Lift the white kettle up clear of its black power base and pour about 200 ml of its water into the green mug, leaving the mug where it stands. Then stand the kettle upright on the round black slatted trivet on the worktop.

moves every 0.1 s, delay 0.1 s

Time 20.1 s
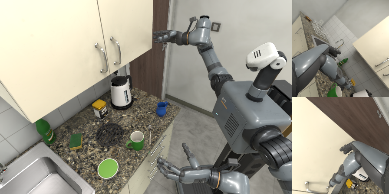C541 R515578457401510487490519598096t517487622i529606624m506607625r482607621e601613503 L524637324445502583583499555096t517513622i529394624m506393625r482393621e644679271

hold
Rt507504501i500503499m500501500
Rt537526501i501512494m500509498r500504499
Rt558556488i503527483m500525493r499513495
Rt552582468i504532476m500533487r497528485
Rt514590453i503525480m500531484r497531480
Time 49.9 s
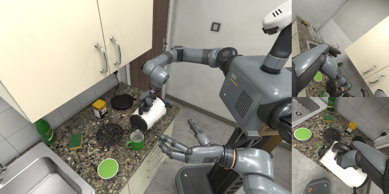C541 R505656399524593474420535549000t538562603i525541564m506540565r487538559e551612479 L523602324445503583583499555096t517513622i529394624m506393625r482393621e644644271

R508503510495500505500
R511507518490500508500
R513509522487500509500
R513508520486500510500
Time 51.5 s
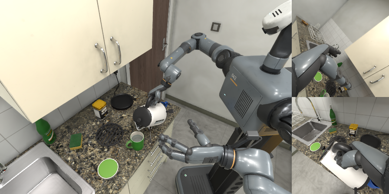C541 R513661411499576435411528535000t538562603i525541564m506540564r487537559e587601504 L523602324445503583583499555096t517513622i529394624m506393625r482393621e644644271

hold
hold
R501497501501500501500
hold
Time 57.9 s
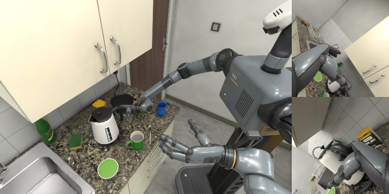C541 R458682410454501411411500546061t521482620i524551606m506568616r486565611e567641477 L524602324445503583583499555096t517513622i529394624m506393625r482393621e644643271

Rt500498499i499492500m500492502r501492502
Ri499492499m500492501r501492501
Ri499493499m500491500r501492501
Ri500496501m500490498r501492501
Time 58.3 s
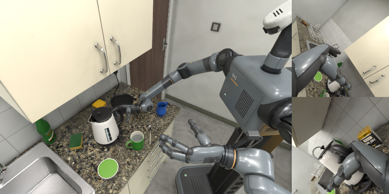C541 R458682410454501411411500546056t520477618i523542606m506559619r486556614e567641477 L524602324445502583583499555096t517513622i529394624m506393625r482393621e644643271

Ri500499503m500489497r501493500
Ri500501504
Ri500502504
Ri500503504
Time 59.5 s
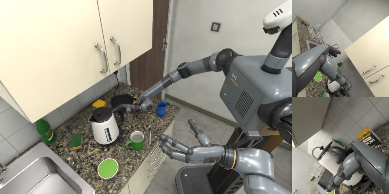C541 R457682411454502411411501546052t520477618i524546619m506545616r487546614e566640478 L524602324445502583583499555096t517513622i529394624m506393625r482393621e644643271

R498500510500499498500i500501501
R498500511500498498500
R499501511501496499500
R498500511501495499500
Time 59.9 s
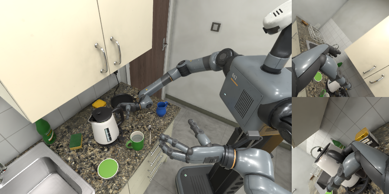C541 R457682415456503411411503545053t520477618i524548621m506545616r487546614e565637480 L524602324445502583583499555096t517513622i529394624m506393625r482393621e644643271

R497500510501494498500
R495500512501492498500
R495501513502491498500
R496501515502492498500
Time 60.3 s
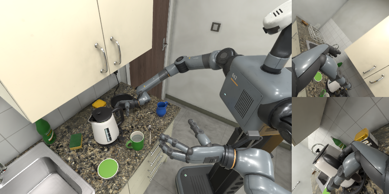C541 R456682420464505407407504536053t520477618i524548621m506545616r487546614e561630480 L524602324445502583583499555096t517513622i529394624m506393625r482393621e644643271

R498499518502494498500
R500499520502496498500
R503498522501498498500
R506498523501499499500
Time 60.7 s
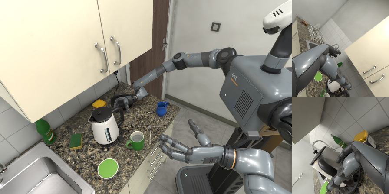C541 R455683428474509404404506527053t521477618i524548621m506545616r487546614e557624480 L524602324445502583583499555096t517513622i529394624m506393625r482393621e644643271

R506497525501500499500
R508495524
R511493524
R512487521
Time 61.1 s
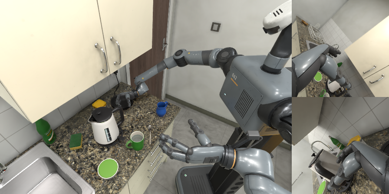C541 R458681438474510404404508527053t521477618i524548621m506545616r487546614e559621485 L524602324445502583583499555096t517513622i529394624m506393625r482393621e644643271

R509480515
R506479508
R503484503
R500490501
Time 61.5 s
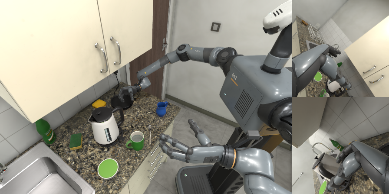C541 R462674445474510404404508527053t521477618i524548621m506545616r487546614e564614491 L524602324445502583583499555096t517513622i529394624m506393625r482393621e644643271

hold
hold
hold
hold
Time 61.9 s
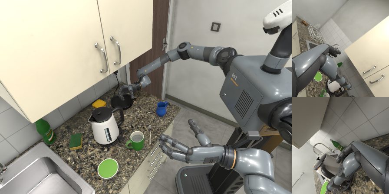C541 R462672445474510404404508526053t521477618i524548621m506545616r487546614e565612492 L524602324445502583583499555096t517513622i529394624m506393625r482393621e644643271

hold
hold
hold
hold
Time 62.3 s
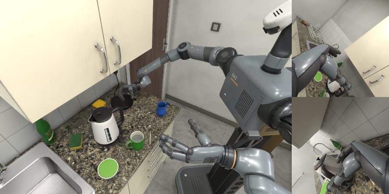C541 R462672445474510404404508526053t521477618i524548621m506545616r487546614e565612492 L524602324445502583583499555096t517513622i529394624m506393625r482393621e644643271

hold
hold
hold
hold
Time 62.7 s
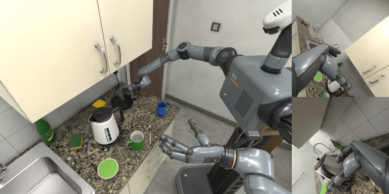C541 R462672445474510404404508526053t521477618i524548621m506545616r487546614e565612492 L524602324445503583583499555096t517513622i529394624m506393625r482393621e644643271

hold
hold
hold
hold
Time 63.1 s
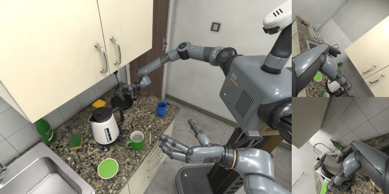C541 R462672445474510404404508526053t521477618i524548621m506545616r487546614e565612492 L524602324445502583583499555096t517513622i529394624m506393625r482393621e644643271

done
